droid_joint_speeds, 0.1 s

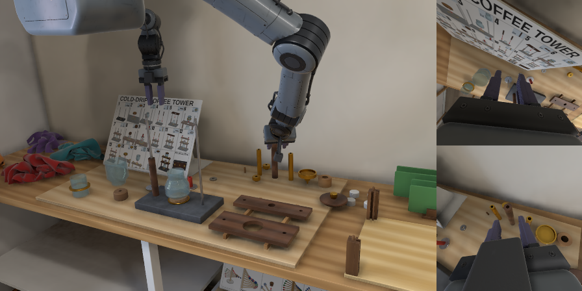R joints 44 39 -95 76 3 -3 61, 551 -133 159, 56 55 -61, 70 -71 0, 40. L joints 84 56 -112 110 -66 -12 -8, 398 299 287, -1 0 -100, 49 -87 -1, 35. Torso joints 734. Base. Camera -488 -912 611, 66 67 -33, 70 -72 -7

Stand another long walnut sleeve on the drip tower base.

[-0.02, -0.24, 0.03, -0.31, -0.02, 0.08, 0.01, 0.58, 0.01, 0.01, 0.00, 0.00, 0.00, 0.00, -0.01, 0.63, 0.000, 0.000, 0.000, 0.00]
